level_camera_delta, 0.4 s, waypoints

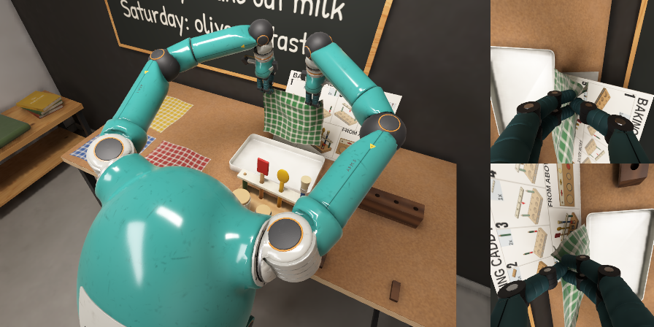R 233 549 827, 17 94 29, -43 33 -84, 0, tips 0 -15 142, 12 -6 143, -12 -6 143. L 83 548 918, 17 94 29, 44 -33 83, 0, tips 0 7 144, 12 -4 146, -12 -3 146. Base. Camera 828, 0 71 70, 100 0 0

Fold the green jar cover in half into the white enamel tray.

R503502504501500499500t500520490i500485491m500485490 L502502504500500500500t500473483i500521488m500522488 B500500500
